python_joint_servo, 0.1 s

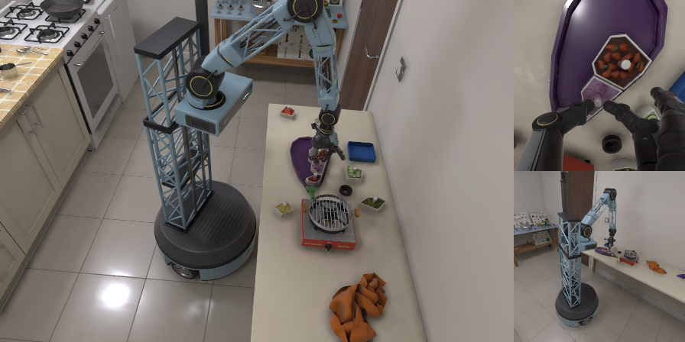R joints -13 41 0 124 9 13 -43, 573 132 83, 2 4 -100, 68 74 5, 14, tips 0 -20 175, 30 95 176, 0 17 177, -30 103 173. Torso joints 606. Base. Camera 732 -1133 1278, -24 65 -72, 92 40 5
arm.servo_j([-0.235, 0.715, -0.002, 2.166, 0.157, 0.230, -0.748])
arm.gripper.move(0.014)
arm.move_thumb(0.000, -0.020, 0.175)
arm.move_index(0.030, 0.095, 0.176)
arm.move_middle(0.000, 0.017, 0.177)
arm.move_ring(-0.030, 0.103, 0.173)
torso.move(0.606)
base.move(0.000, 0.000, 0.000)

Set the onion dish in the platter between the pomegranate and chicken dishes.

arm.servo_j([-0.249, 0.711, -0.018, 2.091, 0.150, 0.310, -0.735])
arm.gripper.move(0.027)
arm.move_thumb(0.000, -0.026, 0.175)
arm.move_index(0.030, 0.112, 0.167)
arm.move_middle(0.000, 0.024, 0.177)
arm.move_ring(-0.030, 0.116, 0.165)
